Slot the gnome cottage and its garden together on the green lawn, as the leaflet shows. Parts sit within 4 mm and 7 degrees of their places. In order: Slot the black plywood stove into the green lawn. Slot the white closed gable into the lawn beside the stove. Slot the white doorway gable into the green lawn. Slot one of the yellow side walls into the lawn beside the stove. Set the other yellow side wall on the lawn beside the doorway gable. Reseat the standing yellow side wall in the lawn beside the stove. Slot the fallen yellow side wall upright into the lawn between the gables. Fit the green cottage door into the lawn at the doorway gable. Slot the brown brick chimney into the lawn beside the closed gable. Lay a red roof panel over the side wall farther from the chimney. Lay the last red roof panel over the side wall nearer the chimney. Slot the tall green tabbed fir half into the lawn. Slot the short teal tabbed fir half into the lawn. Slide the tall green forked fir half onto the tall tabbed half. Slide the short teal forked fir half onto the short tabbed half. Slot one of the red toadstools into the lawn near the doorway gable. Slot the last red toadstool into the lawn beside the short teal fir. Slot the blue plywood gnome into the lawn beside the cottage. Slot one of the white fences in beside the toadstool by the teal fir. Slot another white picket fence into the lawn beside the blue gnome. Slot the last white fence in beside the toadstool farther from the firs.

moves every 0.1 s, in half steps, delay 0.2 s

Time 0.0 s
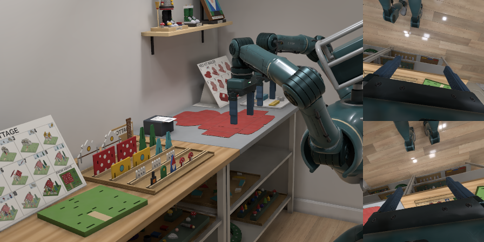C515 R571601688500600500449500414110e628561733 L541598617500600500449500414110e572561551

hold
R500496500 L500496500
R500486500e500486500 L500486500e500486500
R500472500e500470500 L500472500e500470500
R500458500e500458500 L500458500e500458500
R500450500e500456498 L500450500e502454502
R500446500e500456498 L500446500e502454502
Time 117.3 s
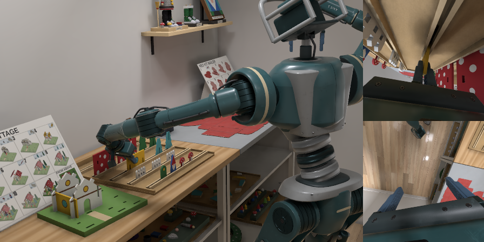C515 R623566757500600501400499507110e684545731 L441664715534570562412500548006e469602627

hold
hold
L500502500
L500506500500500500510
L500506500500500500508
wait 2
L496496497
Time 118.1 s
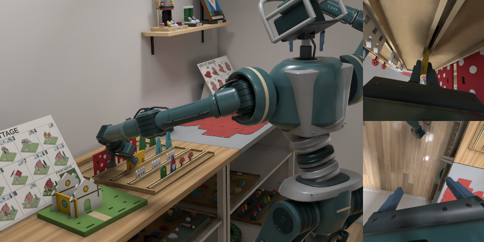C515 R623566757500600501400499507110e684545731 L441665715534570562412500548014e469603628

L488474479
L475450461
L472442454498500502500
L479446461493502503511
L494462487482502509500
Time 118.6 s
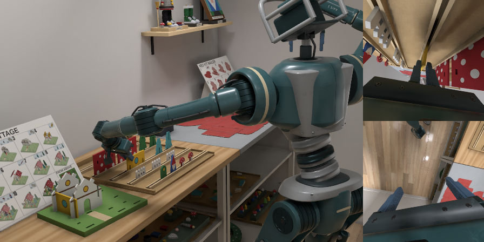C515 R623566757500600501400499507110e684545731 L437657708534571562412500548014e467598622

L505476507473500515500
L512488523468500518500
L514494523466500520500
L513496525466500520500
L513496525466500520500
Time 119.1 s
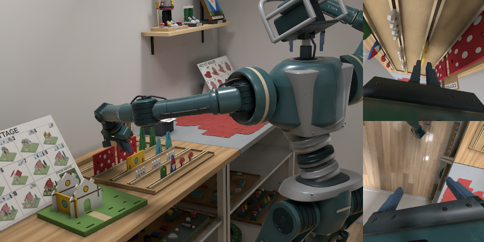C515 R623566757500600501400500507110e684545731 L438651709524587543413500549023e466590625

L513498525468500520500
L514500523468500520500
L514504523466500520500
L514510523468500518500
L512522521475500515500
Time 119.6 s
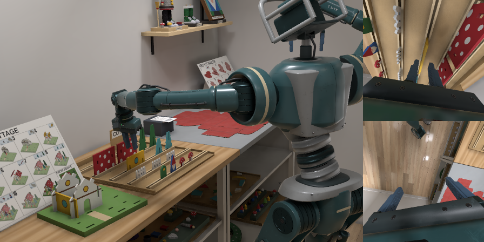C515 R623566757500600501400500507110e684545731 L441651716508599514412500548025e469585641

L508532514482500511500
L503524505
L502510500498500502500
hold
hold
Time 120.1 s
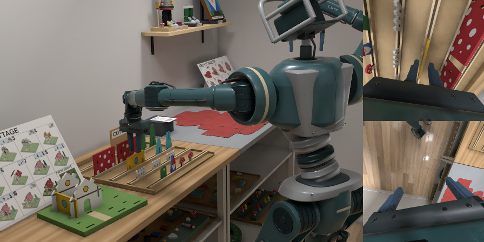C515 R623566757500600501400500507110e684545731 L443656719501600500412500548025e473586652

L500514500
L498530500
L498534500
L500528500
L502520500
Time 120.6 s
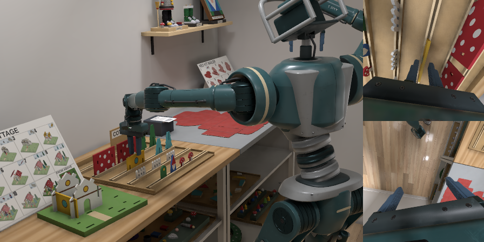C515 R623566757500600501400499507110e684545731 L443661718501600500412500548025e474589652

L502514500
hold
L500502500
L500500500500498500475
hold
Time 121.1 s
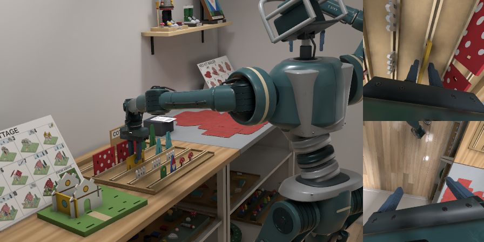C515 R623566757500600501400499507110e684545731 L443664719500600500412500548025e474590653

L500500500500500500500
hold
hold
hold
L500496500
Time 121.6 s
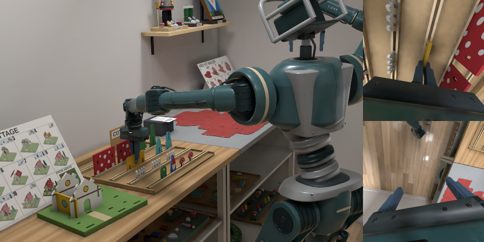C515 R623566757500600501400499507110e684545731 L443664718500600500412500548005e474590653

L498478498
L497456493500502500500
L491448474500510500500
L483452452500518500500
L477462439500526500500
L477468441500534500500
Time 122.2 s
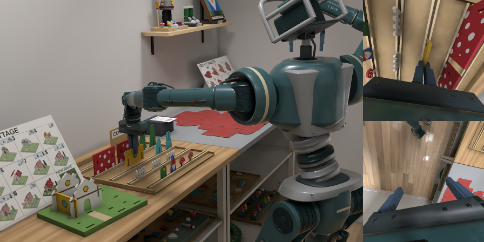C515 R623566757499600500400499507110e684545731 L441654713500600501416500554005e470585646

L479474443500538500500
L479476441498538500500
L479478441498538500500
L479480443500538500500
L479482443500538500500
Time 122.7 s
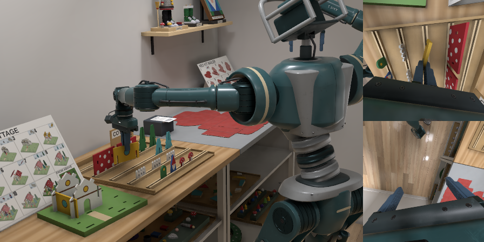C515 R623566757500600500400499507110e684545731 L436647698500600501437500578005e466582630

L479482443500536500500
L479482441500536500500
L477482439498538500500
L477484441498538500500
L477484442500538500500
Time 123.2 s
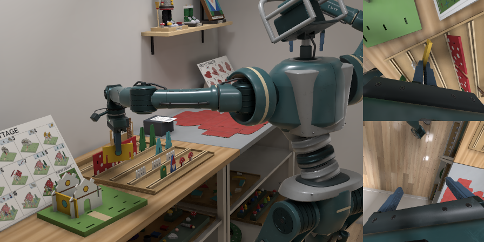C515 R623566757500600500400499507110e684545731 L430642682500600501467499594005e465580616

L479484441500536500500
L479484439500538500500
L477486439500538500500
L477488441500538500500
L477488441498538500500
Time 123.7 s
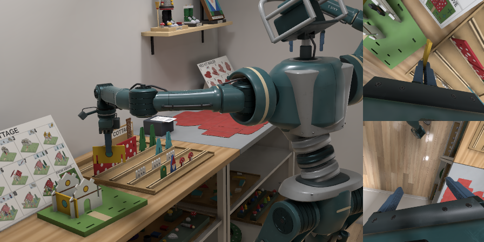C515 R623566757499600500400499507110e684545731 L425638667500600501501499600005e467580604

L477488441498538500500
L477488439500538500500
L477490439500538500500
L477492439500538500500
L477494439500538500500
